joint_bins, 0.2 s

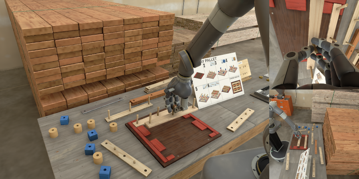R joints 1 28 6 116 -8 30 -23, 587 50 146, 17 6 -98, 93 33 18, 3, tips 0 -11 175, 30 -1 174, 0 15 179, -30 -2 174. Torso joints 855. Base. Camera -167 426 701, 85 -19 -48, -22 -98 0

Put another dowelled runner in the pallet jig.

127 139 127 130 130 113 133 0 128 128 128 128 128 128 128 128 128 128 128 128 128 128 128 128
